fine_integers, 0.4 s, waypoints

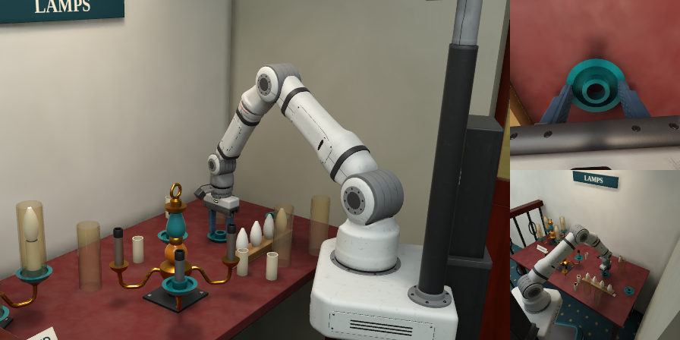R 501 -389 26, 0 0 -100, 87 -50 -1, 60. Camera 92 1384 809, 16 -94 -30, -98 -18 4
50146,-38909,2588,-27165,-15681,37,5996

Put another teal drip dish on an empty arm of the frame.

50152,-38894,2663,-27252,-15654,90,3196
